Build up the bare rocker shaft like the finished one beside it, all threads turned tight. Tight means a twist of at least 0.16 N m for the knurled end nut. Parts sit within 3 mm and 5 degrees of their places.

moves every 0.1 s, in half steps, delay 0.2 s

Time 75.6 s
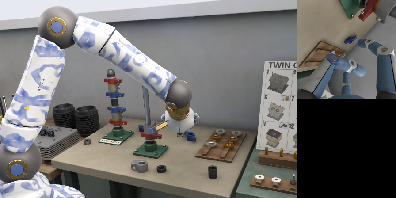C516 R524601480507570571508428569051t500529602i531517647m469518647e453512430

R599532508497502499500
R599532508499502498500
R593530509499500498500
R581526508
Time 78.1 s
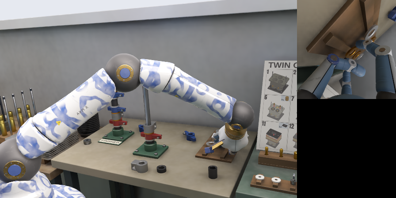C516 R559620482506572569507431572045t500529602i526515647m473516648e482540435

Ri495497499m505497499
Ri494498499
Ri494498499m505498500
Ri493499499
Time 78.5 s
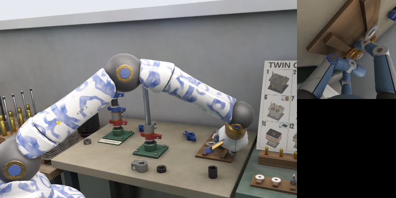C516 R559620482506572569507431572040t500529602i524513647m476513647e482540435

Ri492499498m506499499
Ri491499497m508498497
R498498501m509499498
R492480502
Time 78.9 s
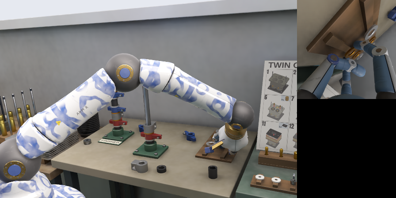C516 R559620482506572569507431572039t500529602i522513647m476513648e482540435

R481458502502500499500
R466434503502502499500
R455420504503502501500
R447412505503502501500
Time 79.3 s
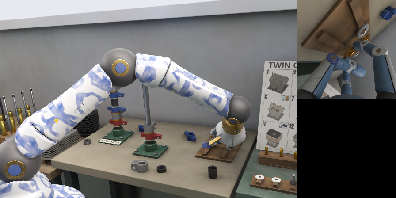C516 R555612483507571570507430571039t500529603i522512647m475514648e477533434

R443412505503502501500e431434500
R437414508502502499500
R435414509
R437414508503500501500
